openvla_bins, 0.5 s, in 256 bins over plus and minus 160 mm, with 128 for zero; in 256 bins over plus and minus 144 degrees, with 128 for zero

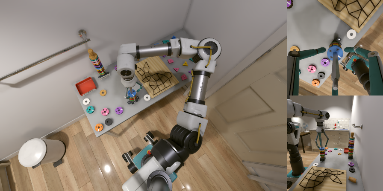R -78 -25 857, 0 36 93, 61 74 -28, 63, tips 0 -38 199, 33 19 200, -33 19 200. Camera 1722, 0 -36 -93

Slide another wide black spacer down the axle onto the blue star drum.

114 112 50 128 127 126 93 128 128 128 128 128 128 128 128 128
